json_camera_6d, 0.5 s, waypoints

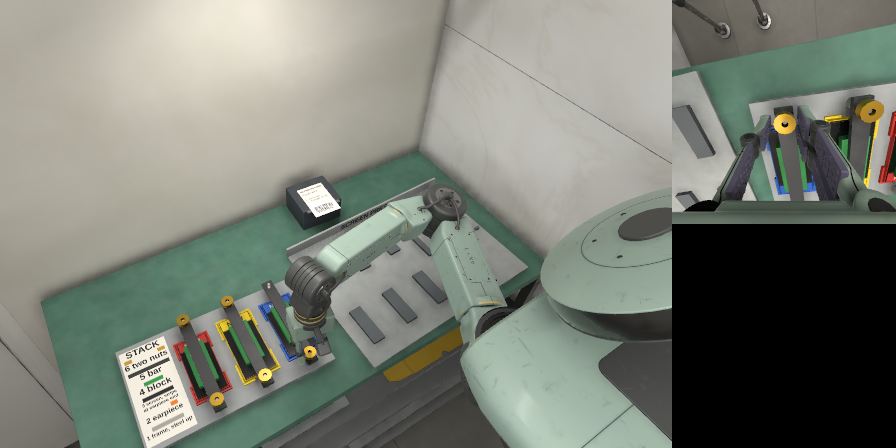R -55 268 1049, -4 68 73, -93 25 -28, 33. Base. Camera 1021, 4 -68 -73
{"arm": {"position": [-0.055, 0.268, 1.049], "rotation": [0.370, 0.689, -0.624, -0.928, 0.246, -0.279], "gripper": 0.033}, "base": [0.000, 0.000, 0.000]}

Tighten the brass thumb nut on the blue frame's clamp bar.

{"arm": {"position": [-0.056, 0.268, 1.050], "rotation": [0.996, 0.082, -0.016, -0.071, 0.729, -0.681], "gripper": 0.033}, "base": [0.000, 0.000, 0.000]}
